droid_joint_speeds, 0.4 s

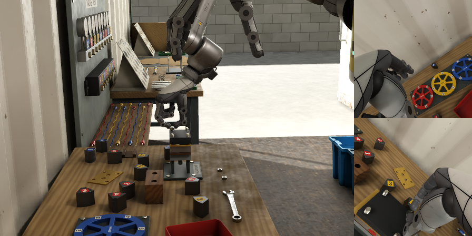R joints 98 64 -122 115 -141 37 -87, 571 -254 978, 0 -1 -100, 99 17 0, 0, tips 18 39 123, 19 61 123, 7 47 74, -11 44 66. L joints 86 102 -67 121 -92 67 -136, 499 342 1266, 0 0 -100, -100 0 0, 104, tips 9 10 133, 25 -112 135, 6 -113 135, -11 -113 131. Torso joints 829. Base. Camera 571 1071 1349, -1 -97 -25, -100 2 -2

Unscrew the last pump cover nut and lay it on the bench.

[0.00, 0.02, -0.02, -0.03, 0.03, -0.10, -0.10, 1.00, 0.000, 0.000, 0.000, 0.000, 0.000, 0.000, 0.000, 0.000, 0.000, 0.000, 0.000, 0.000, 0.00, 0.00, 0.00, 0.00, 0.00, 0.01, 0.01, 0.00, 0.000, 0.000, 0.000, 0.000, 0.000, 0.000, 0.000, 0.000, 0.000, 0.000, 0.000, 0.000, 0.000, 0.000, 0.000, 0.000]
